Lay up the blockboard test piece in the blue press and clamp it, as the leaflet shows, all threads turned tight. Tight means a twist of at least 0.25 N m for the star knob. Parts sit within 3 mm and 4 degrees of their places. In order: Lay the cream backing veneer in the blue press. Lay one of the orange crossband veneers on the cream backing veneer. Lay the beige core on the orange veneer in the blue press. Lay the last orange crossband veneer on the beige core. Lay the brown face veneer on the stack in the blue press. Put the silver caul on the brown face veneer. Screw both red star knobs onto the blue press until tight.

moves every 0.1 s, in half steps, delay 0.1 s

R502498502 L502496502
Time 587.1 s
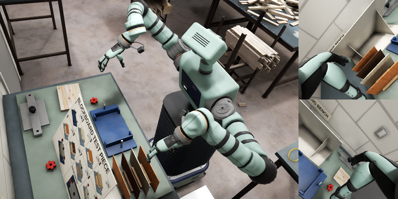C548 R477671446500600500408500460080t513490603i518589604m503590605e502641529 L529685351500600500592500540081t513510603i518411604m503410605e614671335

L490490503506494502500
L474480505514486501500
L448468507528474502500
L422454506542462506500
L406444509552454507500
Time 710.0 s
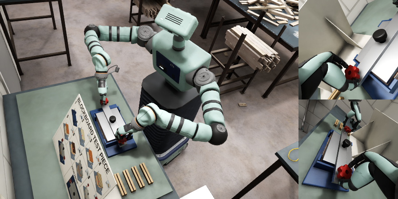C548 R467727447505600499503499400018t512520604i512565606m505538553e440690540 L495727391499600500596501527020t513481604i512435606m505462553e591690382

R473494527500496502500t500491500i500503499m500499505 L502492508t500508500i500498499m500501505
R480496533500494502500m500498506 L503492514m500502506
R494496536500494500500m500499506 L505494524500498500500m500501506
R508498538500496500500i501495499m500500505 L510494534i501501500m500500505
R520498531500496500500i502492500 L520494533
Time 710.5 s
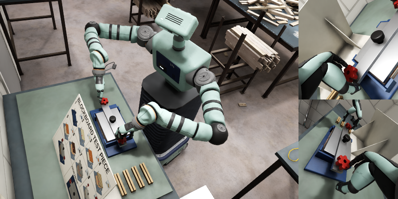C548 R462727453499600500507500400032t512510604i511575605m505536558e440689548 L496727393500600500596500528031t513489604i512429605m505464558e591689382

R533496522500494498500i504491500 L531496524i502504500m500500503
R541496510500492500500i503493500m500500501 L536496508500498500500i501505500
R540498494i503497500m500500501 L538498494i501506500m500500501
R531498480502494500500i502499501 L531498480500498500500i500507500
R520500471502494498500i501503501 L520498469i499506500
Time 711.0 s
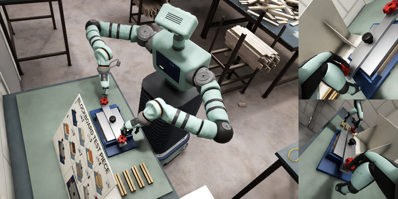C548 R469727458499600499510499401028t512510604i513564604m505536562e440689549 L503727398500600500596500529031t513490604i514429605m505464562e597688382

R508500466500494500500i500505501 L508500466500498500500
R494500466500494500500i500507501 L496500464
R480500473500494500500i499509501 L482498471500498500500i498498500
R469498480i499508501 L473498481i498496501
R464498492500496500500i499507500 L468498494500498500500i498493501
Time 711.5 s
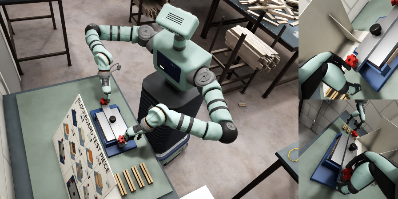C548 R470727449500600500517500401029t512510604i515566605m505536562e440691541 L504727389500600500595500530027t513490604i514438605m505464562e599688382

R464498506498496500500i498504500 L466500508i499492501
R469498520498496500500 L469500522498498500500i500491500
R476498531500496500500i498498500 L476496533i501493500
R488496537500496502500i498494500 L490494539
R504496538500496502500i499492500 L502496540500498500500i502497500
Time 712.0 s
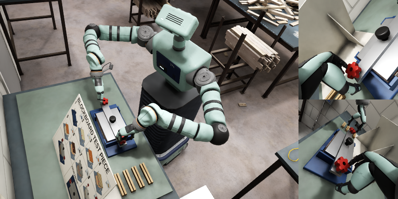C548 R461727451500600500520500402034t512510604i513577605m505536562e440691545 L496727391500600500595500532031t513490604i511431605m505464562e591689382

R518496533500494500500i500491500 L516496535
R529496526i502491500 L527496527i502503500
R539496514500494500500i502493500 L537496514i501505500
R540498500500492500500i502496500 L538496500i501508500
R535498484i502499500 L533498484500498500500i500508500
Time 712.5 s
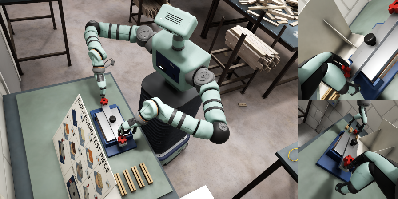C548 R465727458499600499524500403029t512509604i511566605m505536562e440690551 L500727398500600500594500533034t513490604i514424605m505464562e594688382

R525500475502494500500i502502500 L527500473i499508500
R512500467502494500500i501504500 L514500465i499506500
R500500464500494500500i501506501 L500498462502496500500
R486500469i500508501 L488498467i498500500
R473498475500496500500i499510501 L477500475i498497500
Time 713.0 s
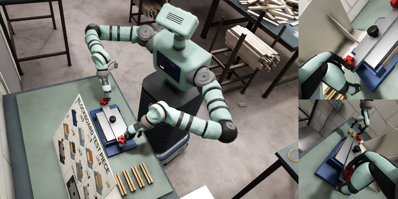C548 R470728451500600500530500405027t512510604i515562605m505536562e440692542 L506727392500600500594500534028t513490604i515437605m505464562e600687382

R465498488500496500500i499507500 L469500488498498500500i497495500
R462498500498496502500i498505500 L466498502i498492500
R467498514498496502500 L467498518i499490500
R473498527500496500500i498498500 L472498530500498500500i500491500
R484496535500496500500i498494500 L484496539i501494500
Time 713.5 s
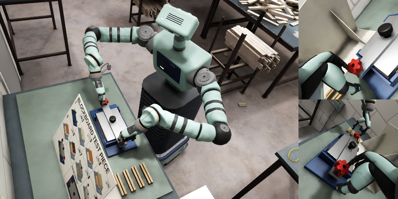C548 R463728448499600500534500406033t512510604i514575605m505536562e440693541 L499728388500600500593500536028t513490604i511435605m505464562e593689382

R498496538500496500500i499491500 L498494540
R514496535500494500500i501489500 L512496537
R526496531500494500500i502490500 L524496531500500500500i502502501
R537496518500494500500i502493500 L533496518500498500500i502505501
R538498506500494500500i502497500 L536496506i502507501
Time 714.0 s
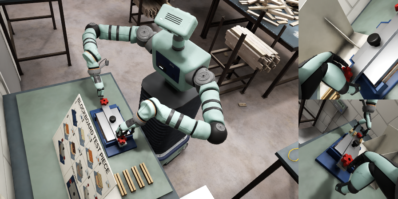C548 R461728456499600500538500407030t512509604i511568605m505536562e440692549 L498728397500600500593500537034t513490604i512424605m505464562e591689382

R536498490500494500500 L534498490i500509501
R529498478502494500500i502502501 L529498476500498500500i499511500
R518500469502494500500i501505501 L520500467i499508500
R506500464500494500500i501507501 L508500462i499505499
R492500466i500509501 L494500464500496500500i498501500
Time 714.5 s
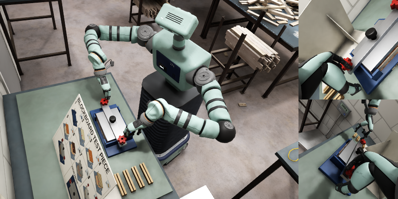C548 R469728454500600500543500410026t512510604i514561605m505536562e440693544 L505728395500600500593501537029t513490604i515435606m505464562e599687382

R476498471500496500500i499509500 L480500471i498498500
R467498482500496500500i499507500 L471500484i497495500
R464498494498496500500 L466498496500498500500i497493500
R466498510498496500500i498502500 L466498510i498490500
R469498522500496500500i498498500 L469498526i499489500
